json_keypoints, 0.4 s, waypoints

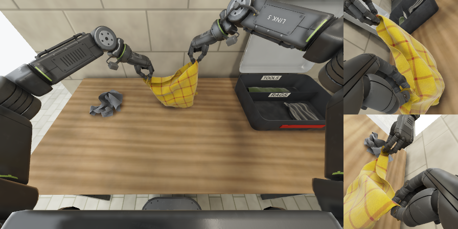R 624 -100 274, 12 4 -99, 26 96 7, 0, tips 13 36 103, 20 49 105, 6 48 105, -9 36 47, -18 35 43. L 600 110 210, 11 -8 -99, -27 96 -10, 0, tips 14 -37 102, 20 -48 104, 4 -46 103, -9 -36 47, -18 -35 43. Base. Head 0 52. Camera 130 0 549, 61 0 -79, 0 -100 0
{"right": {"points": [610.3, -104.8, 392.7, 621.6, -110.0, 272.9, 626.9, -90.5, 274.3], "thumb": [13.3, 35.5, 103.4], "index": [19.8, 48.8, 105.1], "middle": [5.7, 47.9, 104.8], "ring": [-8.6, 36.2, 46.8], "little": [-18.4, 35.1, 42.9]}, "left": {"points": [587.2, 119.5, 329.3, 597.7, 119.9, 209.4, 603.1, 100.7, 211.5], "thumb": [13.9, -37.1, 101.6], "index": [19.7, -47.8, 104.2], "middle": [4.2, -46.0, 103.0], "ring": [-8.8, -36.3, 47.3], "little": [-18.4, -35.0, 43.2]}, "base": [0.0, 0.0, 0.000], "head": [0.000, 0.907]}

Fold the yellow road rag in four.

{"right": {"points": [603.6, -104.9, 423.7, 613.6, -111.4, 303.8, 618.8, -92.1, 304.9], "thumb": [13.4, 41.0, 101.5], "index": [19.1, 44.6, 103.8], "middle": [5.0, 45.5, 103.3], "ring": [-8.7, 36.4, 46.4], "little": [-17.9, 34.3, 43.6]}, "left": {"points": [593.1, 129.1, 395.8, 601.3, 128.2, 275.6, 606.8, 109.1, 277.8], "thumb": [14.9, -48.8, 96.4], "index": [18.2, -40.0, 101.1], "middle": [4.2, -40.8, 100.3], "ring": [-9.1, -35.6, 46.8], "little": [-18.1, -35.0, 43.2]}, "base": [-0.1, 0.6, 0.000], "head": [0.007, 0.905]}
